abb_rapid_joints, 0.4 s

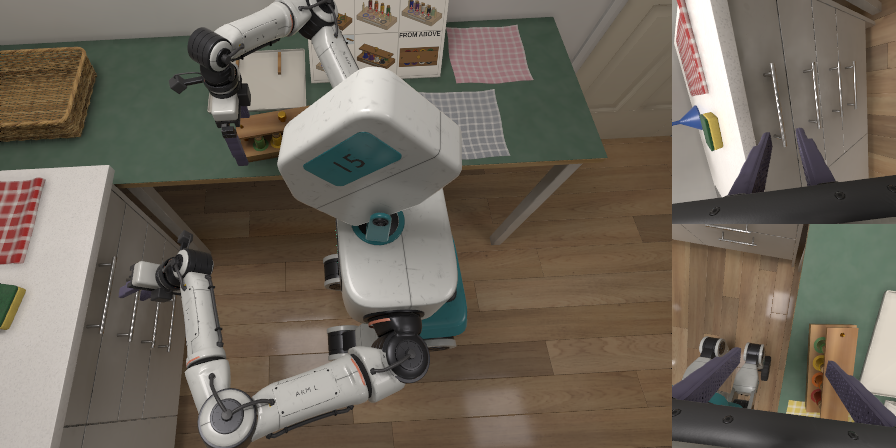R joints 143 58 -107 107 -55 108 -129, 356 -285 217, 0 0 -100, 0 -100 0, 128. L joints 106 20 -104 98 53 -72 -2, 631 47 89, 76 0 -65, -65 0 -76, 37. Torso joints 206. Base. Camera 156 305 1002, -1 -40 -92, -100 6 -2
T_ROB_R: MoveAbsJ [142.6,57.7,-107.5,107.2,-55.3,108.2,-129.2], vmax, fine, tool0;
T_ROB_R: g_MoveTo 128.0;
T_ROB_L: MoveAbsJ [105.9,19.6,-104.4,97.6,53.1,-71.8,-1.8], vmax, fine, tool0;
T_ROB_L: g_MoveTo 36.8;
Set_torso [205.9];
Set_base [0.0,0.0,0.0];

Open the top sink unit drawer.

T_ROB_R: MoveAbsJ [142.6,57.7,-107.4,107.1,-55.3,108.2,-129.3], vmax, fine, tool0;
T_ROB_L: MoveAbsJ [98.5,13.0,-107.4,80.9,47.5,-62.0,-4.2], vmax, fine, tool0;
Set_base [0.2,0.0,0.0];
